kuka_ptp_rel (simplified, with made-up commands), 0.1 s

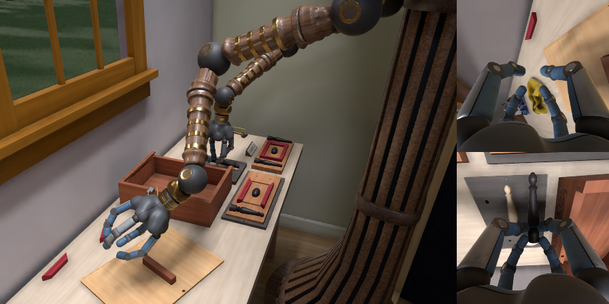R joints 17 61 -111 86 57 -67 27, 591 66 93, 7 4 -100, 58 81 7, 33, tips 0 -22 178, 24 2 178, 2 31 178, -25 -2 178. L joints -1 69 133 100 9 -55 -68, 518 733 146, 52 59 -62, 19 -79 -59, 50, tips 0 35 179, 35 0 178, 0 -34 179, -34 0 179. Torso joints 567. Base. Camera -123 1291 867, 42 -78 -46, -87 -49 5

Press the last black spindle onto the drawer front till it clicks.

R: PTP_REL {A1 3.06, A2 0.03, A3 -2.13, A4 5.56, A5 -4.19, A6 -0.31, A7 3.46}
R: GRIP(18.5)
R: SET_index({index_x -1.1, index_y -0.5, index_z -0.5})
L: PTP_REL {A1 0.03, A2 0.08, A3 -0.04, A4 0.04, A5 -0.12, A6 0.01, A7 0.04}
L: GRIP(49.9)
SET_torso({t1 -1.0})
